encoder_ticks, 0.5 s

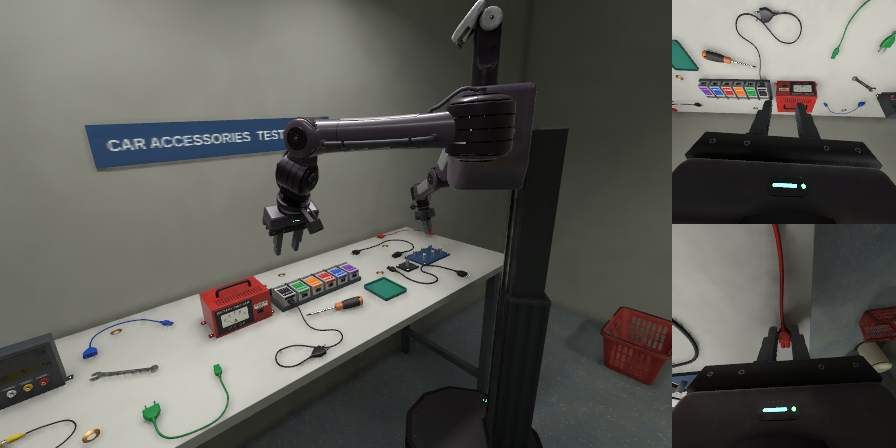R joints 14 35 61 32 33 -83 123, 180 -683 28, -22 19 -96, -67 -74 0, 18. L joints 91 82 -91 93 -65 15 60, 521 408 341, 35 -34 -88, 69 72 0, 34. Torso joints 944. Base. Camera 212 1063 610, 26 -92 -29, -97 -26 -5
2212,2448,2737,2407,2421,1101,3448,18,3079,2985,1012,3110,1313,2222,2735,34,944,0,0,2048

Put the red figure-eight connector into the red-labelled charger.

2085,2398,2562,2726,2471,870,3272,1,3079,2984,1012,3110,1313,2222,2736,34,944,0,0,2048
